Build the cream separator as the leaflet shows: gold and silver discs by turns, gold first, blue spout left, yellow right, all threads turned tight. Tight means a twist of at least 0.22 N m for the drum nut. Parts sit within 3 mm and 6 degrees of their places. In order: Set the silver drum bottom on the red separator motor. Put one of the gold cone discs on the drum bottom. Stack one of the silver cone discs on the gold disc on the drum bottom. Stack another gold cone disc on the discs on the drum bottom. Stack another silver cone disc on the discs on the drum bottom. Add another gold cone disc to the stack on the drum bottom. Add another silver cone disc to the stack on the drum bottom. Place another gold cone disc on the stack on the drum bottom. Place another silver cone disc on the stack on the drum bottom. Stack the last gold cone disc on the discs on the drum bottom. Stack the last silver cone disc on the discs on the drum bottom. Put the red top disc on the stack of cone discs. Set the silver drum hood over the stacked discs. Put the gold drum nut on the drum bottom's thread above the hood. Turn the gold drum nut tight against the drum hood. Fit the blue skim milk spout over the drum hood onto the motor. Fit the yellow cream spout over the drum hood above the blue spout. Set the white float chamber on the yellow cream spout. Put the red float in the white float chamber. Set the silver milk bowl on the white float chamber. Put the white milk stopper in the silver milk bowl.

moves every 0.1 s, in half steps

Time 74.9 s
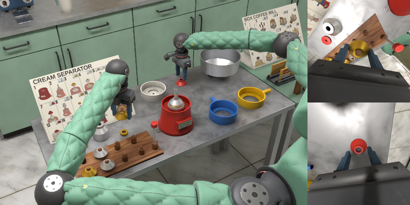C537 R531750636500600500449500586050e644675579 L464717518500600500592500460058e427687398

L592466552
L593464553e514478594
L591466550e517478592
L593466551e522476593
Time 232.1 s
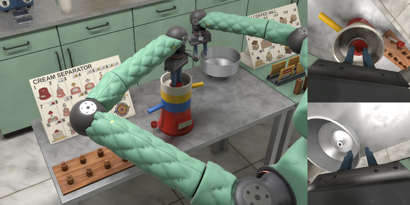C537 R559725650511599502403512479038e660671580 L519702551500600500438500421027e445663449

hold
hold
R503508497501500499500 L501486499
R504520499 L500472497
R506536500e480522505 L494454490
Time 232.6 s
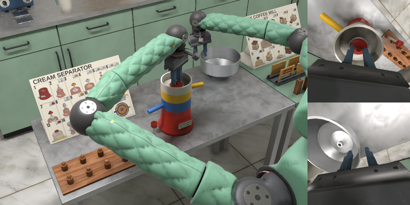C537 R559727650512599503403512479038e661672580 L519699550500600500438500421027e446662449

R507546499 L484442479500500500522
R506540497 L466444458
R504522499 L450460438
R501508499 L432480421e463516423
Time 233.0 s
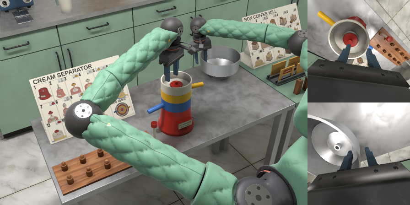C537 R560736650512599503403512479038e661674581 L512689543500600500438500421049e442660440

R500500497500500500462 L427500415e461526414
L428514417e462534413
L428522417e465538410
L431526417e470540409
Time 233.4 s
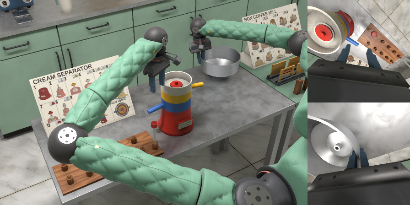C537 R560736650512599503403512479004e662675581 L496692525500600500438500421049e434665419

L432528418e473544409
L431530417e477546408
L434530420e482544411
L443530430e489536421
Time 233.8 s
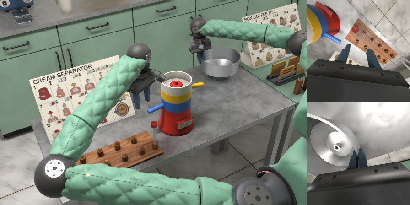C537 R560736650512599503403512479005e662675581 L482699508500600500438501421049e429674397

L454528442
L470522463
L486516478
L495508491
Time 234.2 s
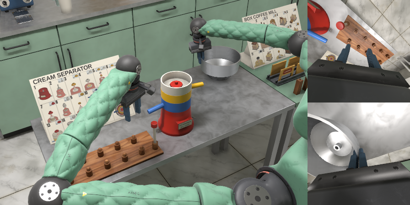C537 R560736650512599503403512479005e661675581 L474704499500600500438500421049e428679386

hold
hold
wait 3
L504494499
hold
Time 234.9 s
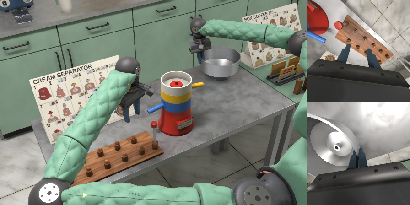C537 R560736650512599503403512479005e661675581 L474705499500600500438500421049e428679385

hold
hold
R504486499
R503472497
R502444496501502499500 L504496499
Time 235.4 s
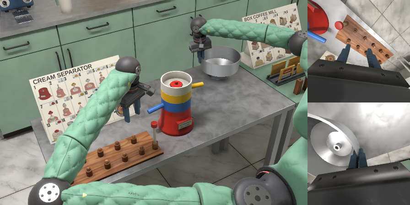C537 R560734650511599502403511479005e662674581 L474705499500600500438500421049e428679385

R499420493500506497500 L504496499
R492400483500512497500
R486392472501520499500
R480392462501526499500
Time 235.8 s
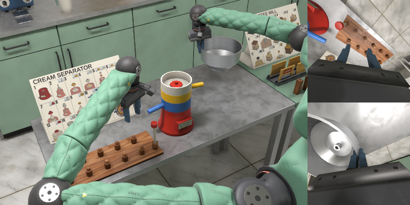C537 R558716647511599501401511488005e660666579 L474705499500600500438500421049e428679385

R473396452500534497500e451454482
R468406443500538497500e450456480
R464410438501542499500e451460482
R460418431500544497500e449466481
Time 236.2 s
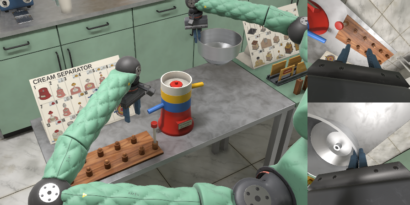C537 R551696636511599498402511517005e655655575 L474705499500600500438500421049e428679385

R457424428500542497500e447468480
R453430424500542497500e446470479
R451432418499544499500e447470477
R451434415499544499500e447470477
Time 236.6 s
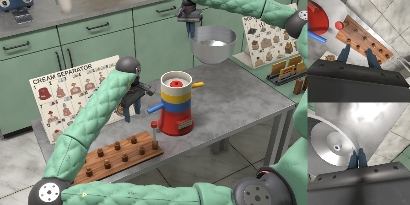C537 R540681620510599494413512548005e649646570 L474705499500600500438500421049e428679385

R450440416500544497500e443472476
R447442413500544497500e441470473
R446448412499542499500e443474473
R447450411499542499500e443476473
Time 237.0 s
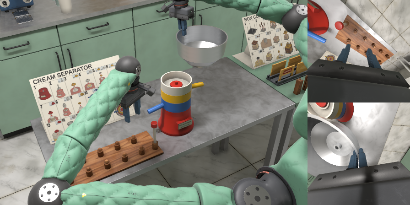C537 R529670602508599492433511574005e643638565 L474705499500600500438500421049e428679386

R446456409499544499500e442476471
R446466409499542499500e442480471
R448482415499536499500e446488476
R459506432499530499500e455500486
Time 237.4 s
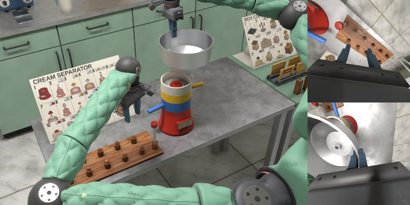C537 R516663583505599490459511591005e636632559 L474705499500600500438500421049e428679386

R472526450497524500500e465510497
R487532474497516500500
R498524489496508498500
R502512496
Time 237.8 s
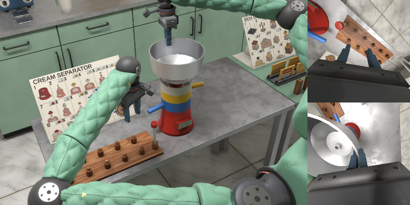C537 R512669577504599490472511595005e634632559 L474705499500600500438500421049e428679386

hold
R503496497497500500500
hold
hold
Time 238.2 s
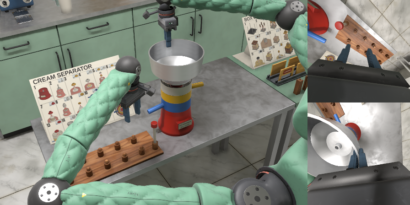C537 R512670576504599489472512595005e634632559 L474705499500600500438500421049e428679386

R504500499
R506508497496500501500
R506510497
R504506499
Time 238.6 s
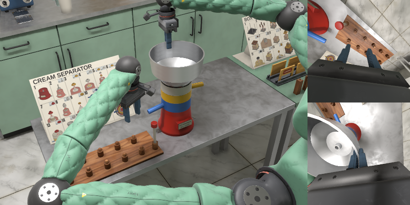C537 R512672576503599488472512595005e635633560 L474705499500600500438500421049e428679386

R503502497
R503498497
hold
hold
R504498499
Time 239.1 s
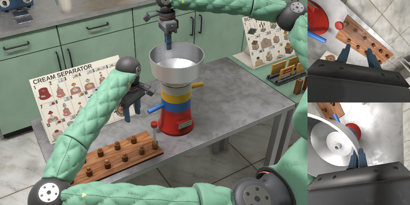C537 R512673576503599488472512595005e635634561 L474705499500600500438500421049e428679386

R504502499
R504502499
R503500497500500500519
R503498497
